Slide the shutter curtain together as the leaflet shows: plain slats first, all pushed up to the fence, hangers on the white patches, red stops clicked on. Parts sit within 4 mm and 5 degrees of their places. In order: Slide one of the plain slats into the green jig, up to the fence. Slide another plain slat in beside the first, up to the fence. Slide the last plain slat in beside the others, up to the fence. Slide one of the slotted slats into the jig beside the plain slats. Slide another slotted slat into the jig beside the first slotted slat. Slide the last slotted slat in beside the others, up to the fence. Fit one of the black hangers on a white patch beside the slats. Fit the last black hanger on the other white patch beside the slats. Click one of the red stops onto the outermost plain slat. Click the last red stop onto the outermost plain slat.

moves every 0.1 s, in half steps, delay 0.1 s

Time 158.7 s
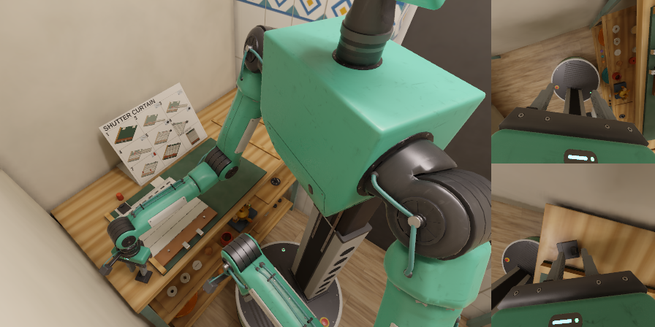C549 R410738332496599483404500526033e483675402 L500707312500600500459500591074e562667244

R502516501
R502510501
hold
hold
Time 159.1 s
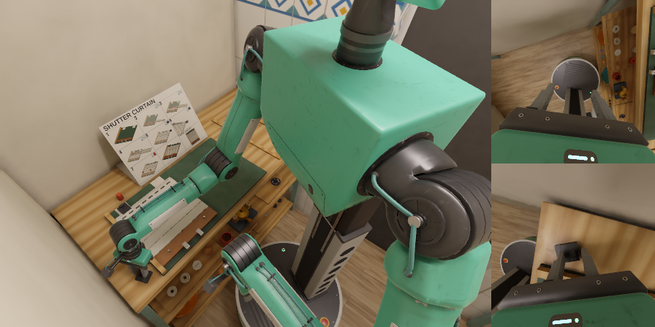C549 R410742332496598483404500526033e483675401 L500707312500600500459500591074e562667244

R502502501500500500467
hold
hold
hold
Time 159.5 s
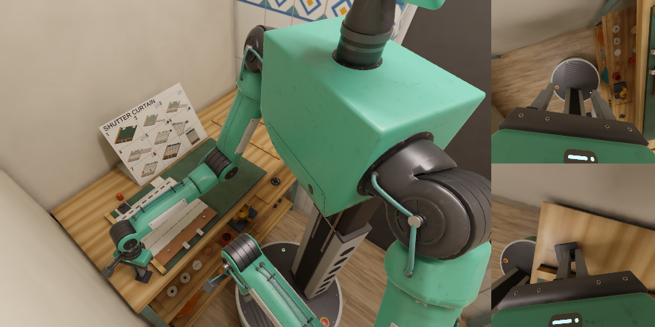C549 R410742332496598483404500526009e483675401 L500707312500600500459500591074e562667244

hold
R502494501
R501486503
R504472506
R505458512
